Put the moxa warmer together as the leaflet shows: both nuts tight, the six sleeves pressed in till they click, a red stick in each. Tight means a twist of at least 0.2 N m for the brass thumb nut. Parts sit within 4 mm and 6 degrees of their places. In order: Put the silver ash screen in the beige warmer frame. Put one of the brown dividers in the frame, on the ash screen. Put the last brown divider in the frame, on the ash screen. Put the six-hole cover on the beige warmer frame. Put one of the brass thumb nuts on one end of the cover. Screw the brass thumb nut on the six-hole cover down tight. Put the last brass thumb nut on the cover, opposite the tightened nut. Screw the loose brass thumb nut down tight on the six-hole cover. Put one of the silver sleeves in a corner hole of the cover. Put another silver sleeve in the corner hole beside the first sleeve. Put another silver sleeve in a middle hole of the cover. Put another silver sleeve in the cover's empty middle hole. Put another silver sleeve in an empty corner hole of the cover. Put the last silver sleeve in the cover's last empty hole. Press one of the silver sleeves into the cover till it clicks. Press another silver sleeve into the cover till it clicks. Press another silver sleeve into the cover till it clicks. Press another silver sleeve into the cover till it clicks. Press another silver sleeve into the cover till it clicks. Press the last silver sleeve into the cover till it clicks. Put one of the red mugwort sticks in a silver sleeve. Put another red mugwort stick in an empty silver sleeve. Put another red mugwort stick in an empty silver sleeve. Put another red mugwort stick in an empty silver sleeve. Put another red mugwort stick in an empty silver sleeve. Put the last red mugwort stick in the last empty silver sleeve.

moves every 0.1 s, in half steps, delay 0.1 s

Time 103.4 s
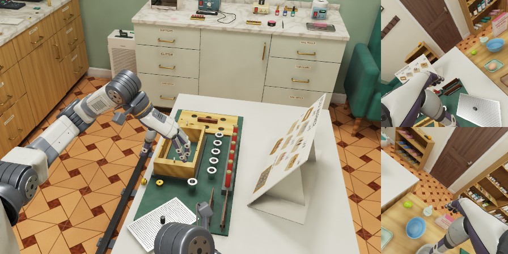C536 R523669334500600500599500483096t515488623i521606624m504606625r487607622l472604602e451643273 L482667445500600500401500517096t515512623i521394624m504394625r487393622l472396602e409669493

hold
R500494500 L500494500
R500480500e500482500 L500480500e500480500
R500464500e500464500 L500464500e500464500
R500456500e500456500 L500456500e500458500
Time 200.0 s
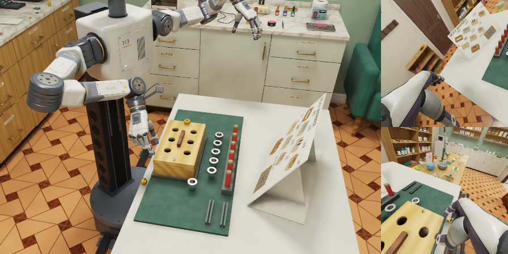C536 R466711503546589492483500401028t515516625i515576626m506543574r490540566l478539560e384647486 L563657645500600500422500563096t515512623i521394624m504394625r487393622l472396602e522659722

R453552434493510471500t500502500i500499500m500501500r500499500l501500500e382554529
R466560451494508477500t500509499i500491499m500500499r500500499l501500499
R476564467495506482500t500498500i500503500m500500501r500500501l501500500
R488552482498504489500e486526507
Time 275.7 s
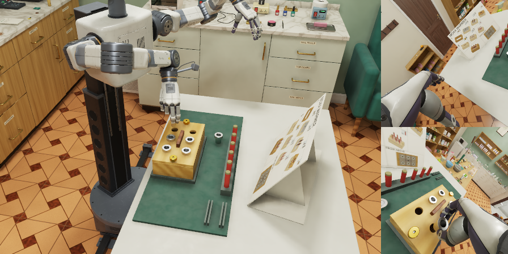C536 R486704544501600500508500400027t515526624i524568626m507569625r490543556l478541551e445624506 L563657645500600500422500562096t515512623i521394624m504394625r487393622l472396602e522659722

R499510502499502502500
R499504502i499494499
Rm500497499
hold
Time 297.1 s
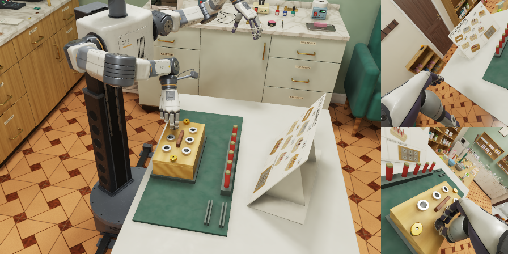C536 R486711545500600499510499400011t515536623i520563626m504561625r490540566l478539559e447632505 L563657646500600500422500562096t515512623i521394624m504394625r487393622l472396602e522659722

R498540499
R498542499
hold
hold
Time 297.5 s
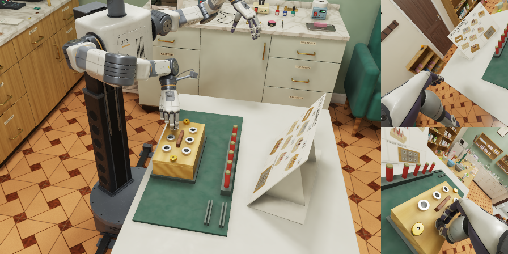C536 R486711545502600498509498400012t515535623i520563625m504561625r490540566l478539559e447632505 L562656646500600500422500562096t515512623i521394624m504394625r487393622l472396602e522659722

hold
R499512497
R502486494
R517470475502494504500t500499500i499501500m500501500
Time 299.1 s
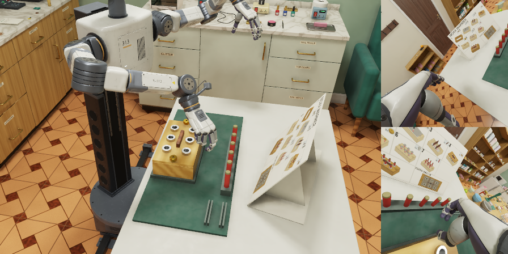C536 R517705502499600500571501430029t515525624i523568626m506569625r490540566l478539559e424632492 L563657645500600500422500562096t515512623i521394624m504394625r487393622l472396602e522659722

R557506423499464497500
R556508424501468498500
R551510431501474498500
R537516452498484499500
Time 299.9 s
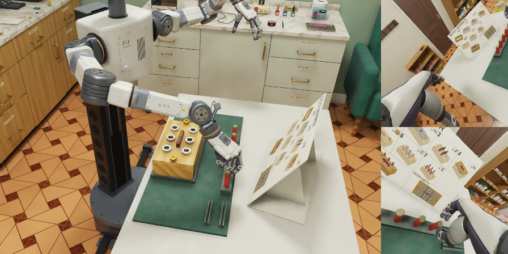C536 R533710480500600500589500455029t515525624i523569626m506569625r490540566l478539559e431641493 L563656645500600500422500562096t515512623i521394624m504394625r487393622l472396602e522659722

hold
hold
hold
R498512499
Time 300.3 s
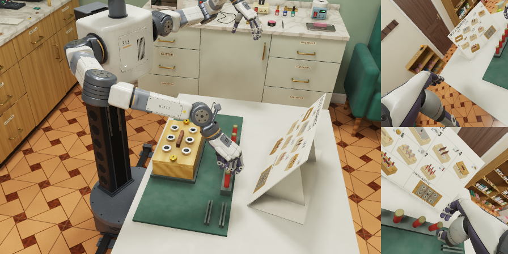C536 R533710480500600500590500456029t515525624i523569626m506569625r490540566l478539559e431642493 L563657645500600500422500562096t515512623i521394624m504394625r487393622l472396602e522659722

R498524499e502504501
R500528500
R502522501
R500514500
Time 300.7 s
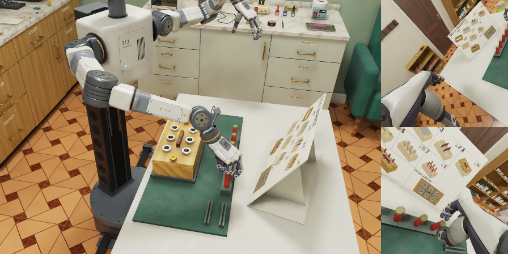C536 R533715480500600500590500456029t515525624i523569626m506569625r490540566l478539559e432643494 L563657645500600500422500562096t515512623i521394624m504394625r487393622l472396602e522659722

hold
hold
R500500500501500498500t500506500i500494500m500495500
R500500500t500511500m500490500
Rt500510500i500494500m500493500
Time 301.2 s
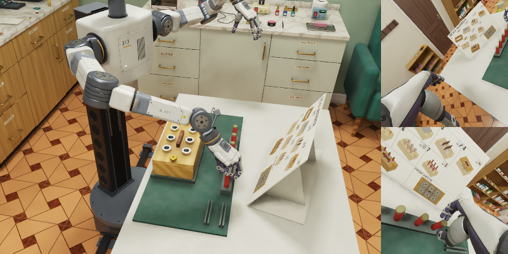C536 R533716480500600500590500456024t515527624i523566626m506566625r490540566l478539559e431644493 L563657645500600500422500562096t515512623i521394624m504394625r487393622l472396602e522659722

Rt500504500i500494500m500495500
Ri500498500m500499500
Rt501504499i500498499m500497499r500501499
R500494500t501506498i500499499r500500497l501501497
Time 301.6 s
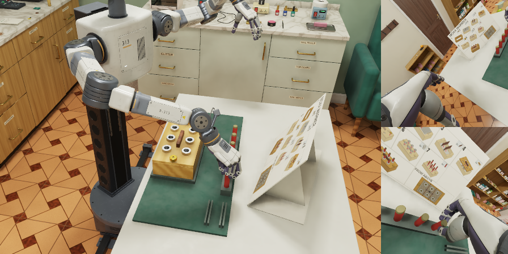C536 R533715480500600500590500456013t515532625i523560626m506561626r490540566l478539559e431644493 L563657645500600500422500562096t515512623i521394624m504394625r487393622l472396602e522659722

R500470500i500498499
R496442502500498500500t500506498i499497499m500497498r500500497
R481422511500492500500t500507498i499495499m499495498r500500497l500500498
R462416525500486500500l500500498e450454488
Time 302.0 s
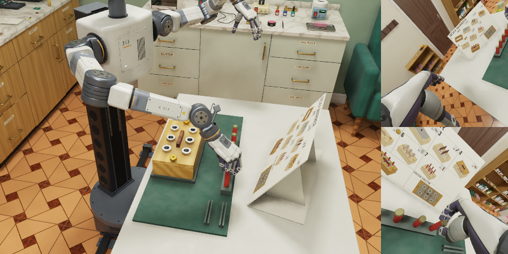C536 R532707481500600500590500457011t515534624i523560625m507561625r490540562l479540556e428639492 L563657645500600500422500562096t515512623i521394624m504394625r487393622l472396602e522659722

R441428535500480500500r500500497l500500498e431456485
R424446545500476500500t500509497r500500497l500501498e419472481
R413462550500474500500t501510497m500495498l500501498e409482482
R411474551500474500500i499495498r500501498l500501498e410488487
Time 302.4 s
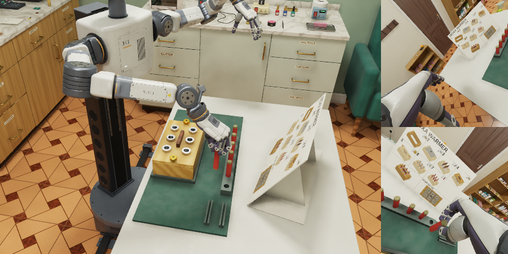C536 R519693489501600500596499471010t515534624i523560625m506560625r490540559l478540553e411632489 L563656645500600500422500562096t515512623i521394624m504394625r487393622l472396602e522659722

R408482554502472501500m500494498r500501498l500501498
R409488557501472503500t500510497
R407492556501474503500
R408496554502476501500r499501499
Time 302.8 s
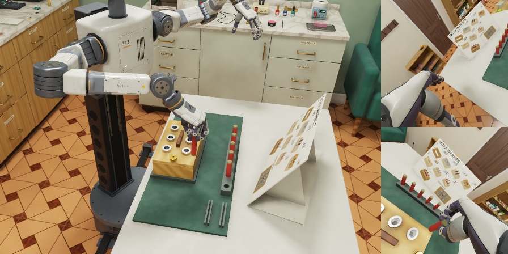C536 R499689500501600499600499491010t515534624i523559625m506560625r490541557l478541551e391633487 L563657645500600500422500562096t515512623i521394624m504394625r487393622l472396602e522659722

R416498550502480501500e422516505
R428502543502484501500e434510509
R453510531502490501500r500502499
R473518518502494501500t500508498i500496499m500495498
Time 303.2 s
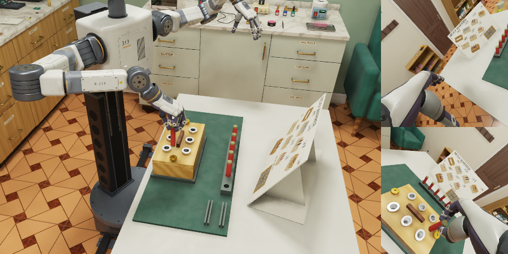C536 R482689510501600499600499504010t515534624i523559625m506560625r490542556l478542551e377636489 L562656645500600500422500563096t515512623i521394624m504394625r487393622l472396602e522659722

R488516507t500507498i500497499m500496498
R493510503
Rt500507498
R499502502
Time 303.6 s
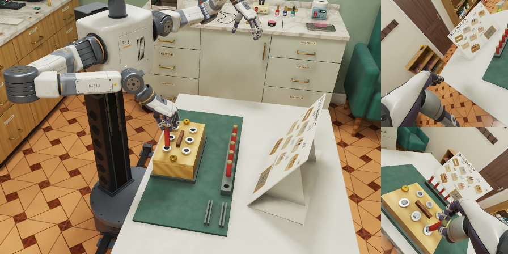C536 R480691512501600500600499506010t515534624i524559625m506560625r490543556l478542551e376637489 L563657645500600500422500562096t515512623i521394624m504394625r487393622l472396602e522659722

hold
hold
hold
R502504501499498502500
R502510504
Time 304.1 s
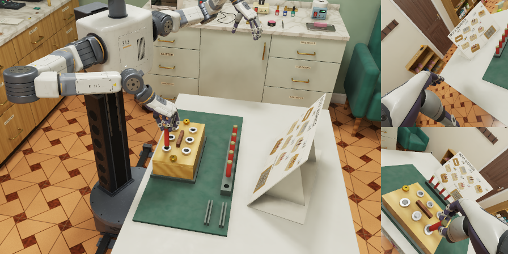C536 R480691512501600500600499506010t515534624i524559625m506560625r490543556l478542551e376637489 L563657645500600500422500562096t515512623i521394624m504394625r487393622l472396602e522659722

R503516502
R502518501
R500516500
R497516501
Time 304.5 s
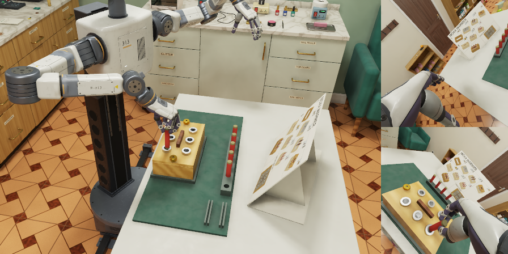C536 R480694513500600500600500507010t514534624i524559625m506560625r490543556l478542551e377638489 L563657645500600500422500562096t515512623i521394624m504394625r487393622l472396602e522659722

R498512499t500509497
Rt501510497i499496499m500495498
hold
R500502500m500494498
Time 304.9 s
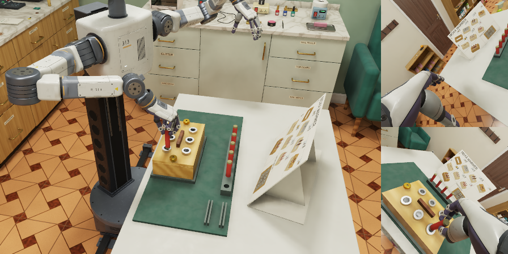C536 R480696512500600499600500507010t514535624i524559625m506560625r490543556l478542551e377638489 L563657645500600500422500562096t515512623i521394624m504394625r487393622l472396602e522659722

R500500500
R500488500
R500474500
R500478500t500506498i499497499m500496498
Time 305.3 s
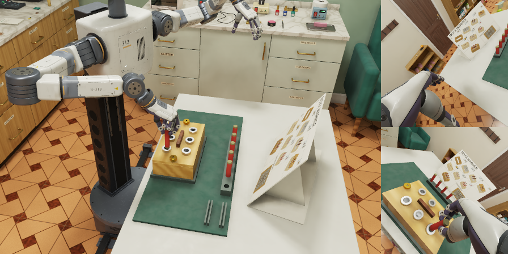C536 R480694512500600500600500507010t515535624i524559625m506560625r490543556l478542551e377638489 L563657645500600500422500562096t515512623i521394624m504394625r487393622l472396602e522659722

hold
hold
hold
hold
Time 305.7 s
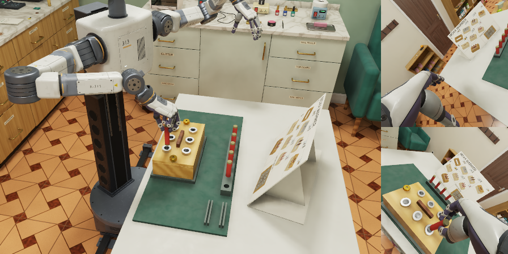C536 R480692512500600500600500507010t514534624i523559625m506560625r490543556l478542551e377637489 L563657645500600500422500562096t515512623i521394624m504394625r487393622l472396602e522659722

R498508499
R497516498
R497520498
R498520499
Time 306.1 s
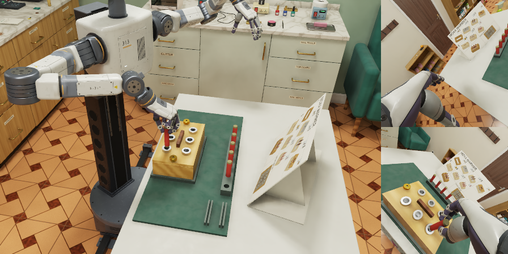C536 R480695512500600500600500507010t514534624i523559625m506560625r490543556l478542551e376638489 L563657645500600500422500562096t515512623i521394624m504394625r487393622l472396602e522659722

R500518500
R500514500
R500508500
hold
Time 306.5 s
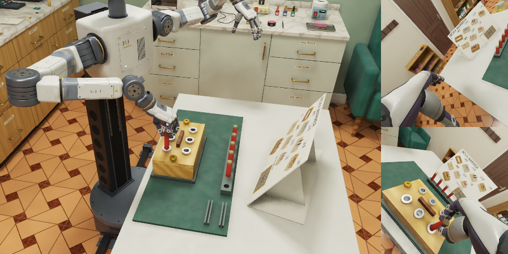C536 R480698512500600500600500507010t514534624i523559625m506560625r490543556l478542551e376639488 L563657645500600500422500562096t515512623i521394624m504394625r487393622l472396602e522659722

hold
hold
R500516500
R500532500e506500499
R500532500e506500499
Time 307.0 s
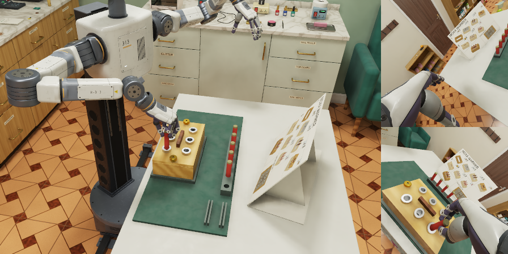C536 R480700512500600500600500507010t514534624i523559625m506560625r490543556l478542551e377640488 L563657645500600500422500562096t515512623i521394624m504394625r487393622l472396602e522659722

R501522498e506506499
R500514500
R500504500
hold
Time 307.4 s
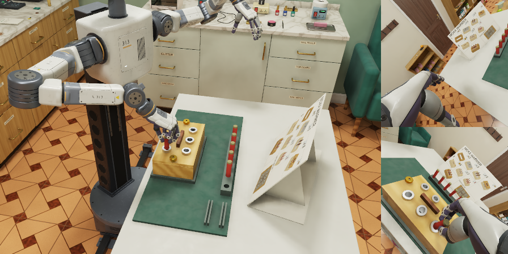C536 R480704512500600500600500507010t514534624i523559625m506560625r490543556l478542551e378641488 L563656645500600500422500562096t515512623i521394624m504394625r487393622l472396602e522659722

hold
Rt500505499i500498499m500497499
R500498500t500502500i500499500m500499500
R500496500t500499500i500501500m500501500
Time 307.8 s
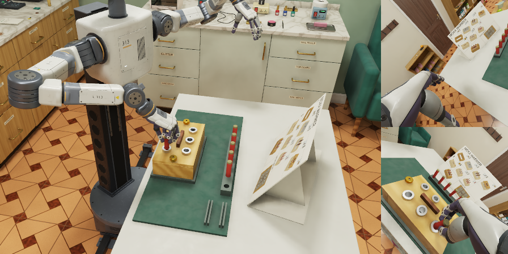C536 R480705512500600500600500507011t514534624i524559625m506560625r490543556l478542551e377641488 L563657645500600500422500562096t515512623i521394624m504394625r487393622l472396602e522659722

R500492500t500497500i500503500m500503500
R500470500t500495500i500505500m500505500
R506448499t500492500i500509500m500508500r500498504l500499501
R524450492t501494500i500507500r500499504l501498505
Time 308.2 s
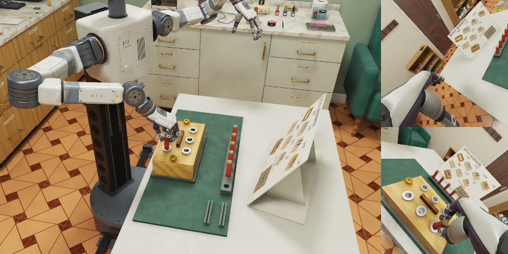C536 R480702512500600500600500507016t514531624i524562625m506563625r490543556l478542551e377640488 L563657645500600500422500562096t515512623i521394624m504394625r487393622l472396602e522659722

R550468483r500498507l500499504
R577486475r500500504l500499503e575478492
R595498470l500500502e587480493
R602502467r500500502e596488497
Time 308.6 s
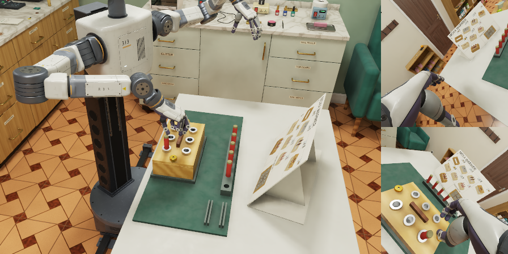C536 R492694508500600500600500507029t515525624i524569625m506569625r490541562l478540555e391635487 L563656645500600500422500562096t515512623i521394624m504394625r487393622l472396602e522659722

R600506466r500500502l501500502e591500501
R600510466r500500502e590508505
R597516467r500500502l500500502e591510511
R597522467l500500502e591516515
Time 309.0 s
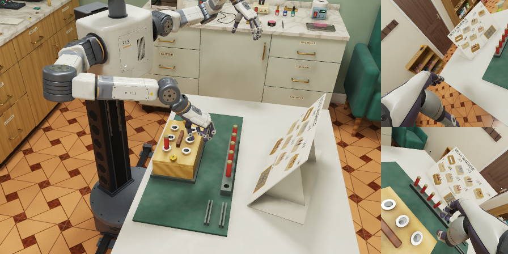C536 R514695501500600500600500507029t515525624i524569625m506569625r490541564l479540558e412636488 L563657645500600500422500562096t515512623i521394624m504394625r487393622l472396602e522659722

R593528469r500499501e590524520
R580540474501502498500r500499501
R562546479
R534542485
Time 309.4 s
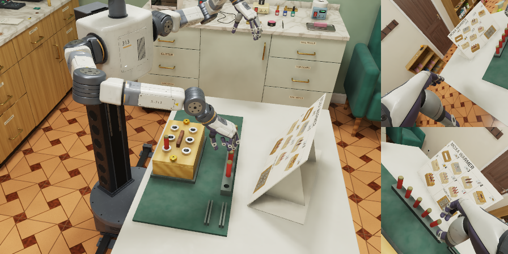C536 R533702495500600501600500506029t515525624i524569625m506569625r490540566l478540559e429642493 L563657645500600500422500562096t515512623i521394624m504394625r487393622l472396602e522659722

R513534492
R502522497
R500514500498500499500
hold
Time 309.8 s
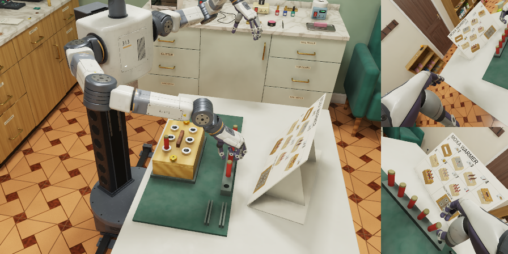C536 R536709493500600501600500506029t515525624i524569625m506569625r490540566l478540559e431646493 L563657645500600500422500563096t515512623i521394624m504394625r487393622l472396602e522659722

hold
R500500500
hold
R500502500
R500514500
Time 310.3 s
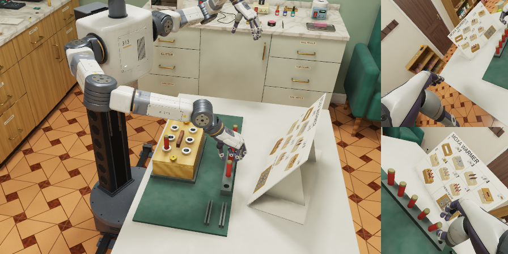C536 R536709493500600500600500506029t515525624i524569625m506569625r490540566l478540559e431646493 L563657645500600500422500562096t515512623i521394624m504394625r487393622l472396602e522659722

R501528498
R501530498
R500524500
R500512500
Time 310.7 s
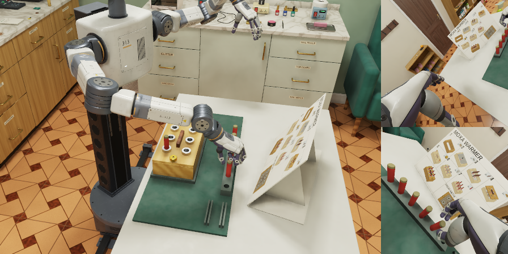C536 R536714493500600500600500506029t515525624i524569625m506569625r490540566l478540559e432648493 L563657645500600500422500562096t515512623i521394624m504394625r487393622l472396602e522659722

hold
hold
Rt500505500i500495500m500495500
R500502500t500501500i500498500m500499500
Rt500505499m500498499r500500499l501500499
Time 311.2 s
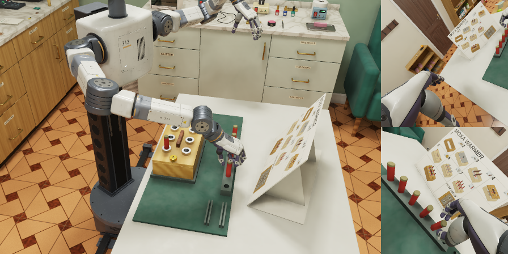C536 R536715493500600500600500506025t515527624i524567625m506567625r490540566l478540559e432649493 L563657645500600500422500562096t515512623i521394624m504394625r487393622l472396602e522659722

Rt500503500i500496500m500495500r499500500l501499500
Ri500496500m500496500r499500500
Rr500500501
Rt500503500i500496500m500496500
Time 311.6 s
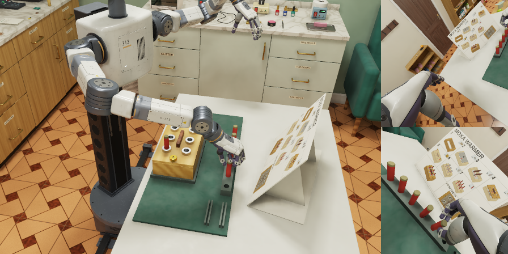C536 R536716493500600500600500506018t515530624i524563625m506563625r489540566l479539559e432649493 L563657645500600500422500562096t515512623i521394624m504394625r487393622l472396602e522659722

Ri500496500
Rt500503500i500496500m500496500
Rt500503500
Ri500499499m500499499r500500499
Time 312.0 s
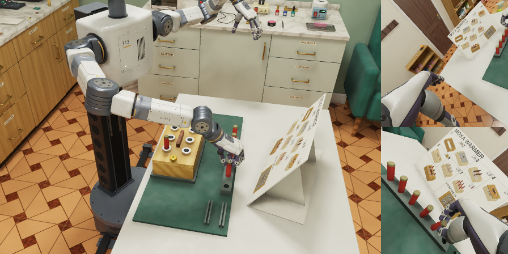C536 R536715493500600500600500506012t515532624i524559625m506559625r490540567l479539559e432649493 L563657645500600500422500562096t515512623i521394624m504394625r487393622l472396602e522659722

Rt500507498i499498499m500498499r500500497l500501498
R500496500t501510497i499496499m500496498l501500497
R500474500r500500497
R497448501t501509497i499494498m500494498r500500497l501500497e494468498
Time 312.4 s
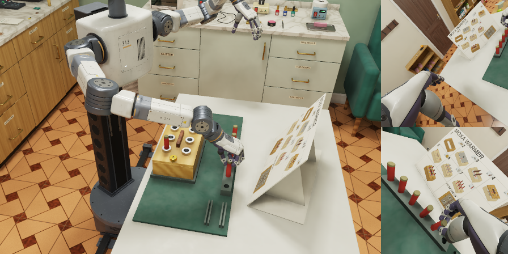C536 R536713493500600500600500506010t515534624i524560625m506560625r490540564l479539557e432648493 L563657645500600500422500562096t515512623i521394624m504394625r487393622l472396602e522659722

R489426505r500500497e483454496
R476416510i499494498r500500497l500500498e474452492
R454422518t501510497r500500497l500500498e451454487
R436438524e436458484
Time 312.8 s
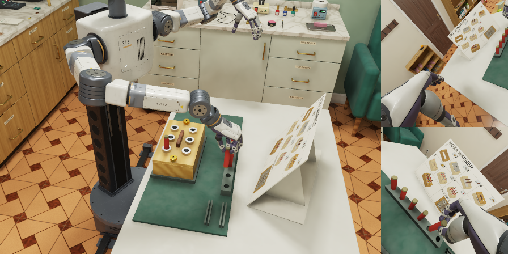C536 R532699495501600500600499506010t515533624i524559625m506559625r490540561l479539555e428641492 L563657645500600500422500562096t515512623i521394624m504394625r487393622l472396602e522659722

R422454530r500501497l500501498e425466483
R417468534e421474485
R412480535e418482489
R413488536r500501499l500501499e419490491
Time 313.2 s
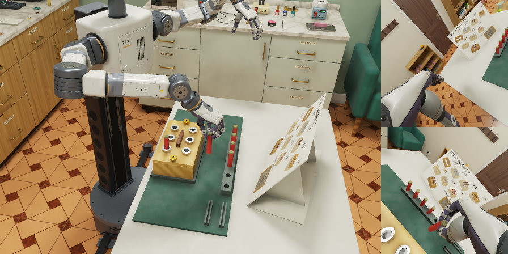C536 R513689502501600500600499506010t515534624i524559625m506559625r490541558l479540552e408632488 L563657645500600500422500563096t515512623i521394624m504394625r487393622l472396602e522659722

R421496531e428496495
R434500526
R457510517r499501499l500501499
R480516508
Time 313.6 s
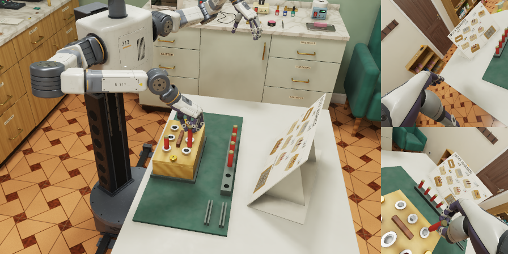C536 R499689508501600500600499506010t515534624i524559625m506559625r490541557l478541551e395632487 L562656645500600500422500563096t515512623i521394624m504394625r487393622l472396602e522659722

R492516504
R496510502
hold
hold
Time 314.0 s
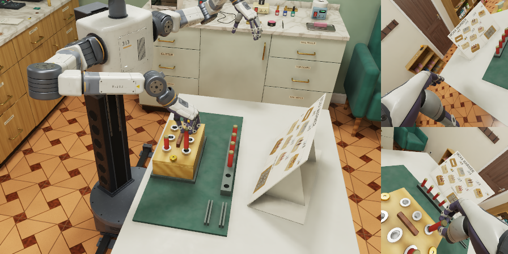C536 R498692509500600500600500506010t515534624i524559625m506559625r490542556l478542551e394633487 L563657645500600500422500562096t515512623i521394624m504394625r487393622l472396602e522659722

hold
hold
R503504499
R504508501
R504514501
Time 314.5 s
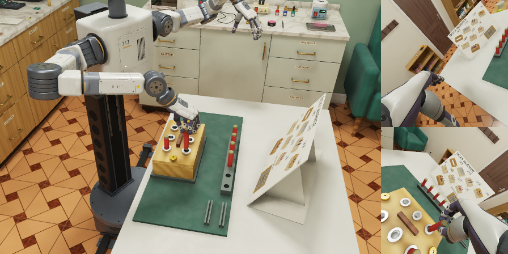C536 R498692509500600500600500506010t515534624i524559625m506559625r490542556l478542551e394634487 L563657645500600500422500562096t515512623i521394624m504394625r487393622l472396602e522659722

R503516499
R500516500
R500514500
R500510500
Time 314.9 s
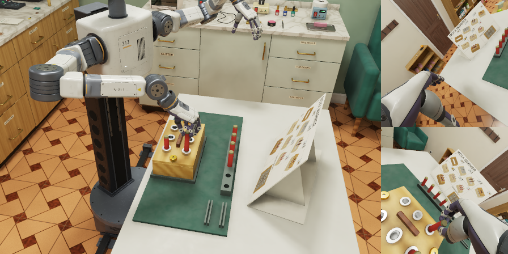C536 R499695509500600500600500506010t515534624i524559625m506559625r490542556l478542551e395635487 L563657645500600500422500562096t515512623i521394624m504394625r487393622l472396602e522659722

hold
hold
hold
R500516500
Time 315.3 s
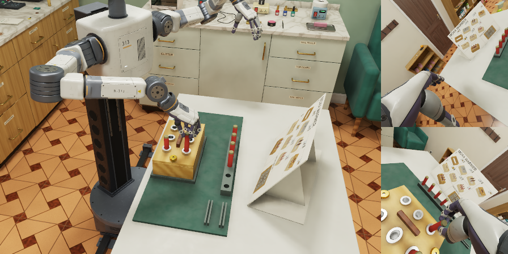C536 R499696509500600500600500506010t515534624i524559625m506559625r490542556l478542551e395635487 L563657645500600500422500562096t515512623i521394624m504394625r487393622l472396602e522659722

R500532500
R500534500
R500524500
R500512500
